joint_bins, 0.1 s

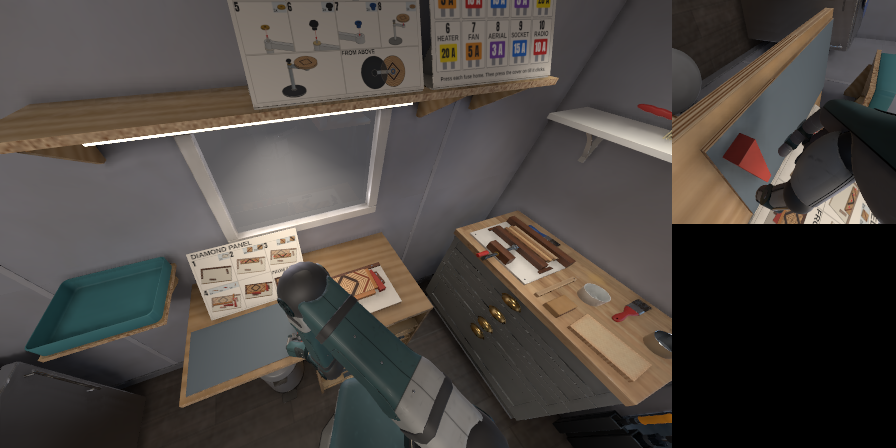R joints -63 66 129 -69 -71, 288 383 63, 75 22 -62, -38 91 -14, 25, tips 15 19 125, 15 74 126, 7 43 74. Torso joints 838. Base. Camera 20 191 942, 69 15 -70, 21 -98 0

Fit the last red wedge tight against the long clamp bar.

128 133 125 127 128 66 128 129 128 128 128 128 128 128 128 128 128 128 128
